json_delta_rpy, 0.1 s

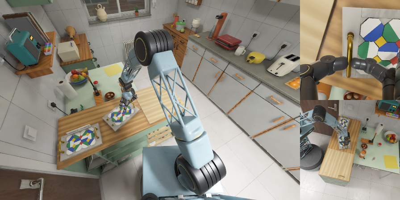R 646 361 77, 0 1 -100, -72 70 0, 3, tips 0 -15 157, 30 106 172, 0 11 159, -30 100 175. Base. Camera 15 200 907, 62 -3 -79, -4 -100 0

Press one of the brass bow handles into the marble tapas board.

{"arm": {"position": {"x": 0.2, "y": 0.7, "z": -1.8}, "grip": 0.00}}
